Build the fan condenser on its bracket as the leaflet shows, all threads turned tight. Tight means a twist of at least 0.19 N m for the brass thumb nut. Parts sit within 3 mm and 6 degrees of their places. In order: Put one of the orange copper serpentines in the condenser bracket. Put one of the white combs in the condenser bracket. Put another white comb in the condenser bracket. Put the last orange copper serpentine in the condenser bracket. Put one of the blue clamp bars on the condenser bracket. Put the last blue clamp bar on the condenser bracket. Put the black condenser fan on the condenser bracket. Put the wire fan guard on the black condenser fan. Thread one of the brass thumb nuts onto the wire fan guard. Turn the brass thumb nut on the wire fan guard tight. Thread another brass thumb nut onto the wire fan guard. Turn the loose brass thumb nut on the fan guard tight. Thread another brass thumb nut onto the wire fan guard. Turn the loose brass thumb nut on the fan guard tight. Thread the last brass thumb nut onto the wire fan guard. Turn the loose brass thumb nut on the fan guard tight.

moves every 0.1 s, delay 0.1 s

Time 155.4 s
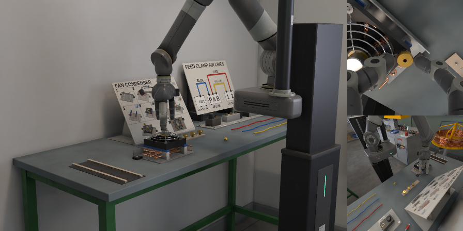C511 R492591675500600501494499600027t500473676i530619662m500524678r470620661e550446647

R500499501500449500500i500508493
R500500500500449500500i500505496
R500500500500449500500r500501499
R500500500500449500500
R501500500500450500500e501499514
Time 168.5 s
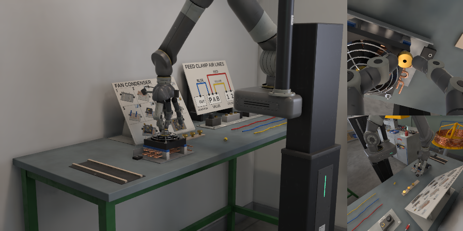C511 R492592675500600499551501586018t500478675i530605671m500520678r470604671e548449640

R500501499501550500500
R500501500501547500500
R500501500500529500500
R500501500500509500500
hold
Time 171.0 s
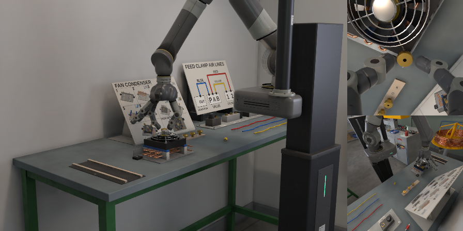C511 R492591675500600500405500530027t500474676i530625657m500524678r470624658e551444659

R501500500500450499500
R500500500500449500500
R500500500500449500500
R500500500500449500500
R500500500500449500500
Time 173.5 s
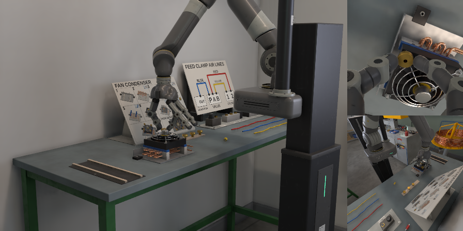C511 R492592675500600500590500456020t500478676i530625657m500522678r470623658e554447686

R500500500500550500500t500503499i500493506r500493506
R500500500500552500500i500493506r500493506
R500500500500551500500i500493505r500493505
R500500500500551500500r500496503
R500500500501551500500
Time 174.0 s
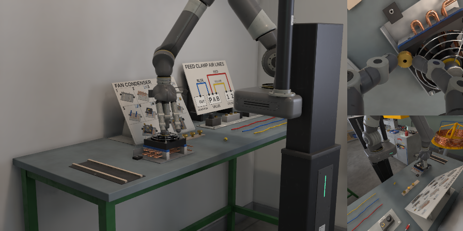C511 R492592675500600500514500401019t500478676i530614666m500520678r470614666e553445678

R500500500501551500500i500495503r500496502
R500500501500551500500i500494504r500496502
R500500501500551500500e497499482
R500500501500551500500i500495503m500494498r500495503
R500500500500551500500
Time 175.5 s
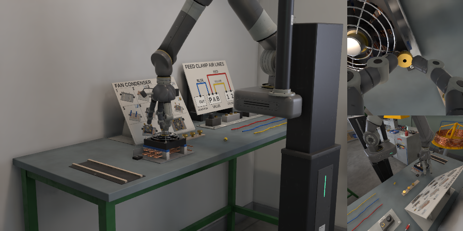C511 R492592675500600500473500596019t500478676i530605671m500520678r470605671e549446649

R500500500500551500500
R500500500501551499500
R500501499501551499500
R500501499500551500500e497511473
R500501500500551500500
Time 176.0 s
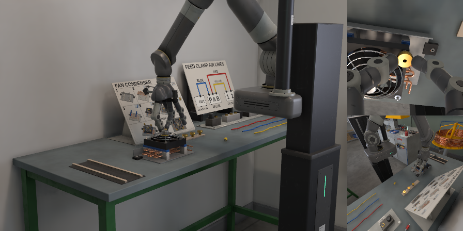C511 R492592675500600500567500575017t500478675i530605671m500519678r470605671e547450637

R500501499500547500500
R500501499500529500500
Rr500499501
hold
hold
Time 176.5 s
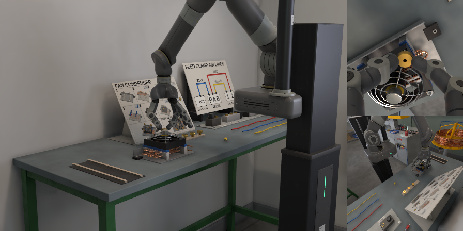C511 R492592675500600500596500527016t500479675i530605671m500519678r470605671e546455627

R500500499m500497499
Rt500499500m500500501r500501499
R500499499t500498500m500502500
R500498500500497500500t500497500m500503500
R500499500500483500500t500496500m500504499
R500500500500470500500t500496500i500504498m500504500r500503498
R500503501500478500500i500511492r500511493
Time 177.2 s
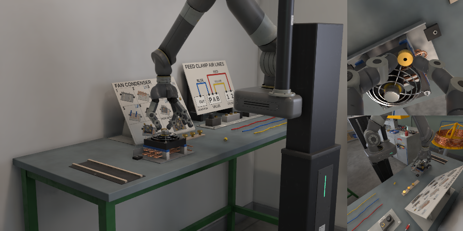C511 R492591675500600500592500539022t500476675i530605671m500522678r470606671e547453629

R500506500t500497500i500515490r500514490
R500507500i500514490m500502500r500514490
R500506500i500510492r500509493
Rr500506495
Ri500503497
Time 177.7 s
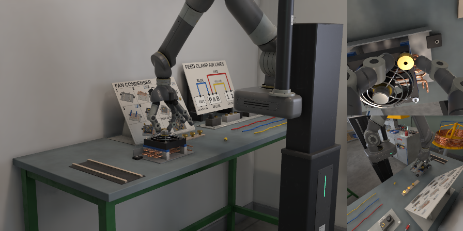C511 R492594675500600500583500556028t500473675i530621661m500525678r470621661e545453632

hold
Rr500502498
Rt500503500m500497500r500502498
Rt500511500m500489500
hold
Rt500502500m500497499
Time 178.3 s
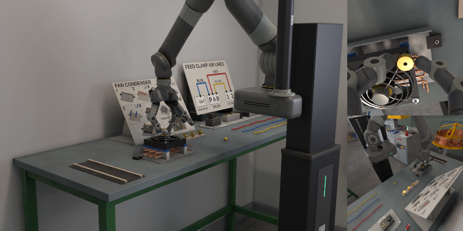C511 R492594675500600500583500556028t500473675i530624657m500525678r470622659e545453632

Rt500508496i500496504m500485493r500500499
R501501500t500517492i500493506m500471486r500497503
Rt500522489i500493506m500465482r500493505
Ri500492506r500493506
Rt500523490i500492506m500465483r500492506
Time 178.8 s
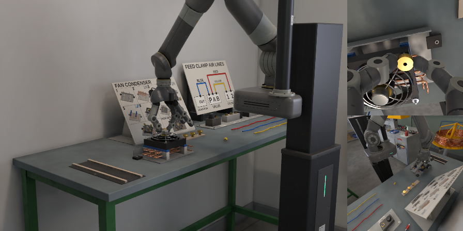C511 R492594675500600500583500556018t500478675i530619662m500520677r470618663e545453632

Ri500492506r500492505
R500499500500502500500i500492505r500493505
R500499500500514500500i500492505
R500499500500527501500i500493504r500495503
R500499500500532501500i500492504r500499500
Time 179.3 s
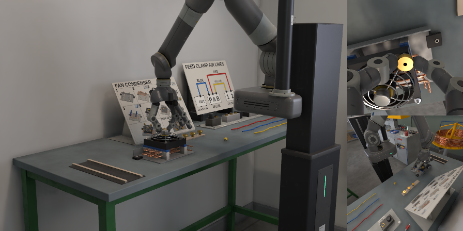C511 R492594675501600500588500548018t500478675i530607670m500520677r470607671e545454631

R500499500500533500500
R500499500500533500500i500494503r500498501
R500499500500530500500i500494503r500495503
R500499500500518500500
R500499500500506500500
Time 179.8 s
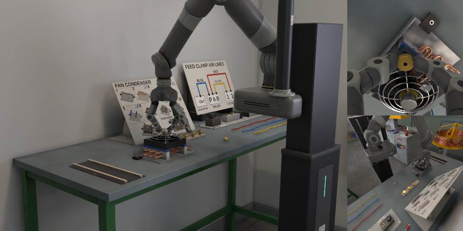C511 R492594675500600500599500488018t500478675i530598675m500520677r470603673e544459622

hold
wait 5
Rt500512496m500481493
Rt500499500m500499500
Rt500498500m500501500
Rt500497500m500502500
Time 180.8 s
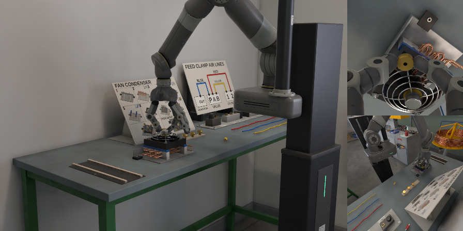C511 R492594675500600500599500483021t500477675i530595676m500521678r470600675e544460621

Rm500502500
hold
Rm500501499
hold
R501499500500489500500t500499500i500513493m500501500r500511493
R501499500500468500500t500498500i500517491r500517488
R500500500500455500500i500521487m500501501r500518487
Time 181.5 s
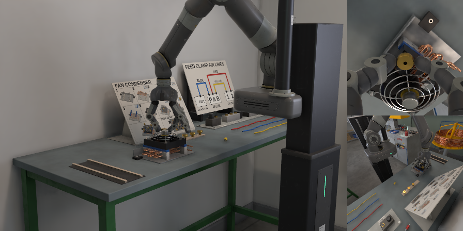C511 R492594675500600500600500497026t500474675i530601674m500524677r470605672e544459622

R500500501500451500500i500516489r500515489
R500499500500462500500i500512490m500501500r500509493
R500499500500483500500i500509493r500506495
hold
R500500500
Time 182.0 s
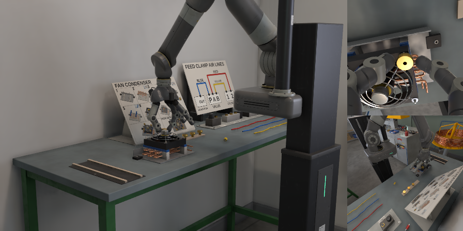C511 R492594675500600500583500556029t500473675i530623658m500525678r470623658e545453632

Ri500501499
hold
hold
R500501500
hold
hold
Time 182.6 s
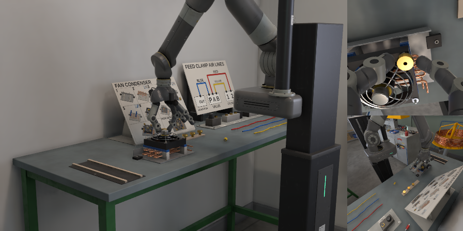C511 R492594675500600500583500556029t500473675i530625657m500526678r470624657e545453632

hold
Rt500507500m500492500
Rt500511500m500489500
Rt500508500m500492500
Rt500505498i500498502m500491496r500498502
Rt500513494i500493506m500477489r500493506
Rt500521489m500465481
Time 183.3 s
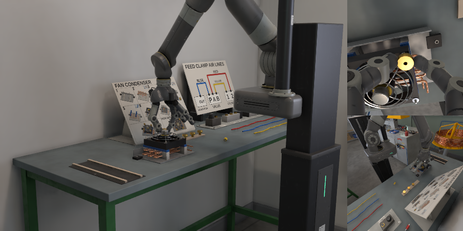C511 R492594675500600500583500556020t500478676i530625657m500521679r470624657e545453632

Rt500522490i500493506r500492506
Rt500523490i500492506m500464482r500492506
Ri500492506r500492506
Ri500492506r500492505
R501499501500508501500i500492505r500492505
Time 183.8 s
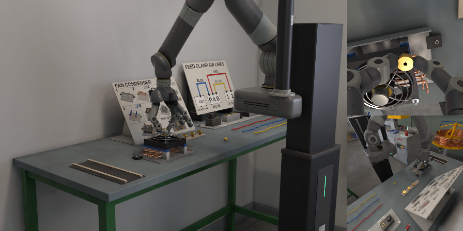C511 R492594675500600500583499556017t500479675i530613666m500520677r470613666e545453632

R501499501500521501500i500493504r500492505
R500499500500530500500i500497502r500492505
R500499500500533500500i500495502r500492505e497511481
R500499500500533500500
R500499500500533500500
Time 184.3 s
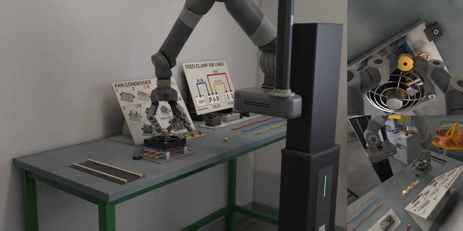C511 R492594675500600500597500525017t500479675i530606671m500519677r470602673e544457626

R500499500500526500500i500495503r500499500
R500499500500512500500i500494503
hold
Ri500497501r500498501
hold
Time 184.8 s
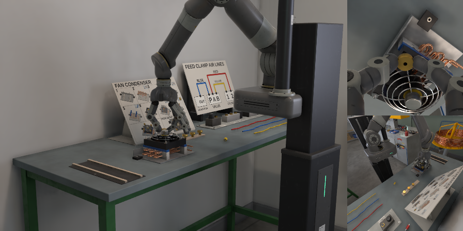C511 R492594675500600500599500483017t500479675i530596676m500519677r470598675e543460621

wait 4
Rt500512496m500481493
Rt500499500m500499500
Rt500498500m500501500
R500499500t500497500m500502500
Rt500497499m500503499
hold
Rt500499500
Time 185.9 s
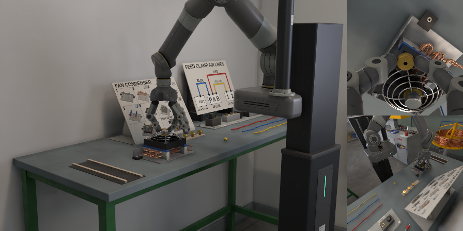C511 R492594675500600500599500483024t500475675i530595676m500523678r470596676e544460621

Rt500499500i500508496m500501500r500508496
R501500500500489500500t500499501i500517491m500501501r500517490
R501500500500468500500t500498501i500517490r500521487
R500500501499455500500i500516489r500519487
R500499501499451500500i500514490r500513490
R500499500500462500500i500511491r500508493
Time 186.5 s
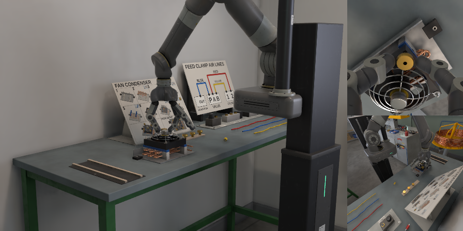C511 R492594675500600500597500524028t500473676i530612666m500525678r470616664e544456627

R500500499500483500500i500507494
R500500499i500504497m500501500
Rr500502499
hold
hold
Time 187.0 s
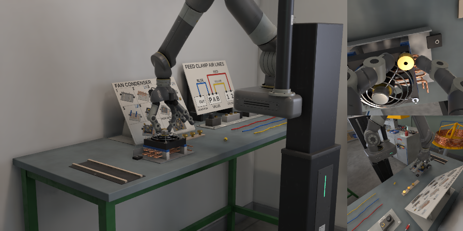C511 R492594675500600500583500556029t500473676i530625657m500526678r470624657e545453632

hold
R501501501
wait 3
Rt500508500m500491500
Rt500502499m500496499
Rt500510497i500497502m500484495r500496504
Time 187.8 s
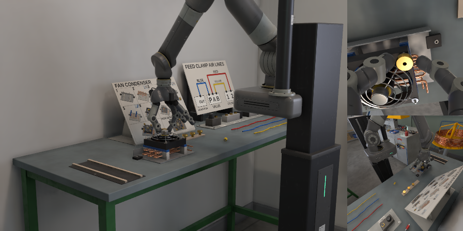C511 R492594675500600500583500556028t500473676i530625657m500525678r470625657e545453632

R500500500t500502499i500499500m500497499r500499500
Rt500511497i500497503m500484495r500497503
Rt500520493i500494505m500472488r500494505
Rt500524490i500492506m500464482r500492506
Ri500491507r500491507
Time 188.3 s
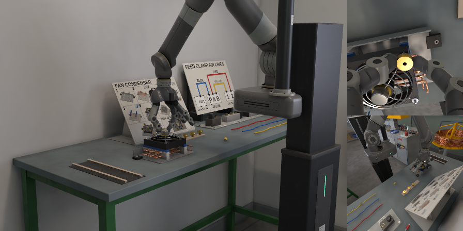C511 R492594675500600500583500556019t500477675i530623658m500520678r470623659e545453632

Rt500523490i500494504r500493505
Ri500498502r500497502
Ri500499500
hold
R500499500500507501500i500499500r500502499
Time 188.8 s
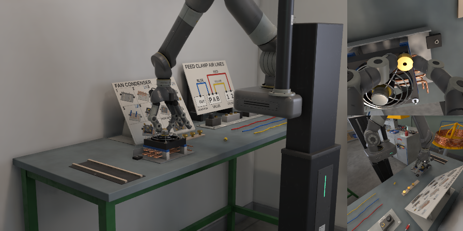C511 R492594675500600500583500555017t500478675i530608671m500519677r470606672e545453632

R500499500500521501500i500494503
R500499500500530500500i500492504
R500499500500533500500
R500499500500533500500i500493503
R500499500500533500500i500494503e498513480
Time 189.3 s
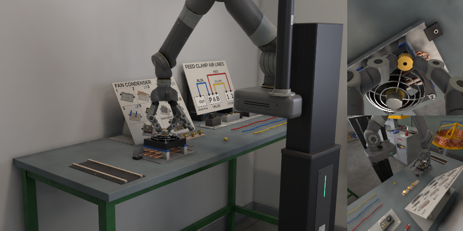C511 R492594675500600500597500525017t500478675i530601673m500519677r470608671e544456626

R500499501500526500500
R500499501500512500500
hold
hold
Rt500512496m500481493
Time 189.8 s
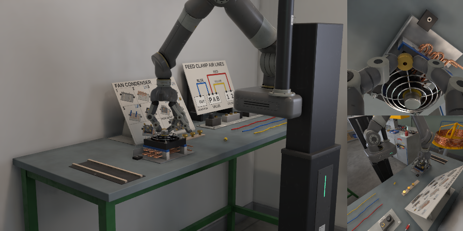C511 R492594675500600500599500483017t500478675i530595676m500519677r470608670e544460621

Rt500501500m500499500
Rt500498500m500501500
R500500500t500497500m500502500
Rt500496499m500503499
R500500499500501500500t500494500i500509496m500506500r500505497
R500500500i500517491m500507500r500508494
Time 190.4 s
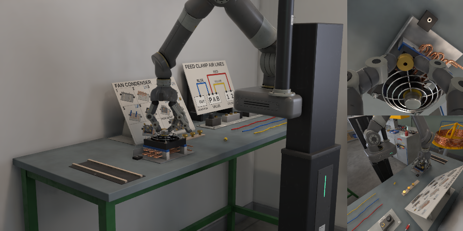C511 R492594675500600500599500483024t500475676i530595676m500523678r470608670e543460621

Ri500519489m500504500r500511491
Ri500515490r500508494
Ri500512491r500508494
Ri500511491
Rr500505496
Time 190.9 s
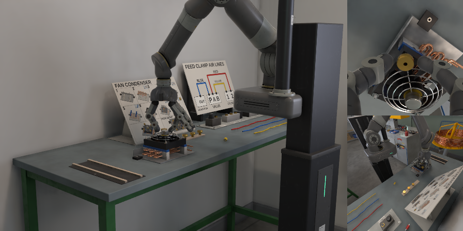C511 R492594675500600500598500482034t500471676i530616664m500528678r470616665e543460620

Rr500505495
Rr500505495
R501494500500499500500i500501499r500505496
R501484501500497500500
R503482504500487500500
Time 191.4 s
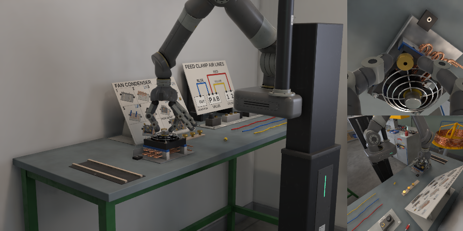C511 R492593675500600500599500483034t500470676i530624658m500528678r470620661e544460621

R505488508500473500500
R506493512500463500500
R507496514500458500500
R507496514500456500500
R507496514500456500500
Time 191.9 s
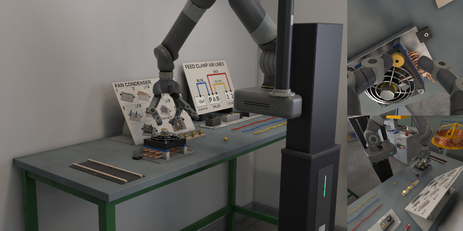C511 R495587680500600500593500537034t500470676i530624657m500528678r470625657e549450631

R507497514500456500500
R507497514500457500500
R508497514500457500500
R508498513500456500500
R507499513500456500500
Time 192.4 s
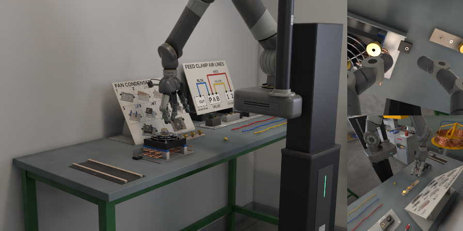C511 R499585687500600500533500594034t500470676i530624657m500528678r470625657e553444647

R507500514500456499500
R507500514500456500500
R507501514500456500500
R508502514500456500500e503498517
R508503514500456500500
